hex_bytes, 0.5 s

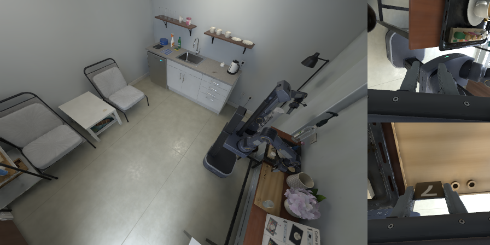R 946 1071 347, 0 100 -1, -55 -1 -84, 49. L 1310 952 949, -31 82 -48, -45 -57 -69, 31. Base. Camera 2167, 7 79 61, 100 -9 0

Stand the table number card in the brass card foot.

A8A2B1803800800800A4B8067FB800800800800B8D800800800
